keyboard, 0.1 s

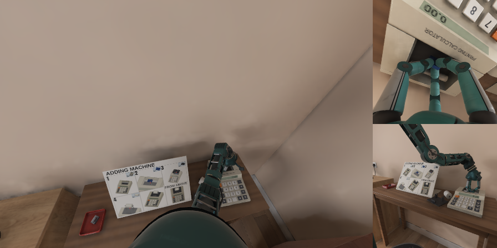R 258 799 397, -2 100 1, -99 -1 -15, 6, tips 0 -11 151, 10 6 152, -10 6 151. Base. Head 3 45. Camera 858, 0 70 71, 100 0 0

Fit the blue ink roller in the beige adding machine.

> f3 x6
